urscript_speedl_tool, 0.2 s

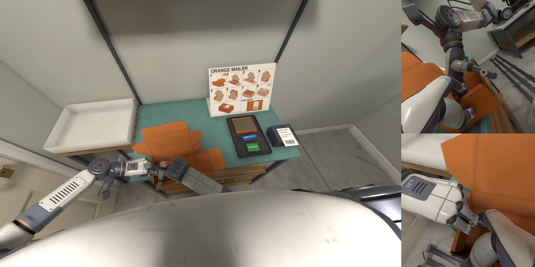R -204 669 167, -45 79 -41, -19 37 91, 96, tips 15 -11 123, 18 106 124, 4 105 125, -12 106 122, -28 104 103. L -233 667 189, 36 93 8, -91 37 -20, 7, tips 16 -39 122, 24 -61 125, 6 -61 124, -10 -43 56, -22 -42 51. Base. Head -9 57. Camera 1568, 0 84 54, 100 0 0

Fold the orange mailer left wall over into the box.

speedl(in_tool([0.004, 0.000, 0.002, 0.00, 0.00, 0.00]), a=5) # right
rq_move(1) # right
set_thumb([0.000, 0.000, 0.000]) # right
set_index([0.000, 0.000, 0.000]) # right
set_middle([0.000, 0.000, 0.000]) # right
set_ring([0.000, 0.000, 0.000]) # right
set_little([0.000, 0.000, 0.000]) # right
speedl(in_tool([0.000, 0.000, 0.000, 0.00, 0.00, 0.00]), a=5) # left
rq_move(255) # left
set_thumb([0.000, 0.000, 0.000]) # left
set_index([0.000, 0.000, 0.000]) # left
set_middle([0.000, 0.000, 0.000]) # left
set_ring([0.000, 0.000, 0.000]) # left
set_little([0.000, 0.000, 0.000]) # left
set_base([0.000, 0.000, 0.00])
set_head([0.00, 0.00])
